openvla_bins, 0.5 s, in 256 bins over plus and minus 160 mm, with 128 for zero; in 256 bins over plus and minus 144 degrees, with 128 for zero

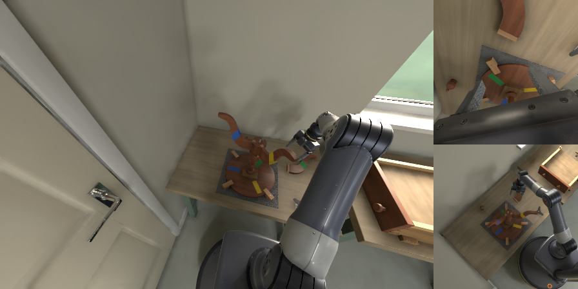R 423 42 792, -27 63 73, 35 77 -54, 83. Base. Camera 785, 0 -67 -74

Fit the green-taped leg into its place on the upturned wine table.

160 155 156 124 139 143 192 128 128 128
